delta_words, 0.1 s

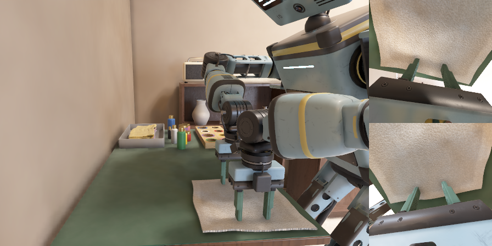R 152 316 663, 0 100 0, -100 0 -8, 55. L 158 315 483, 0 100 0, 100 0 9, 56. Base. Camera 338, 0 21 98, 100 0 0

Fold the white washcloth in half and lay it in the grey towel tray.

R down 3 L down 3
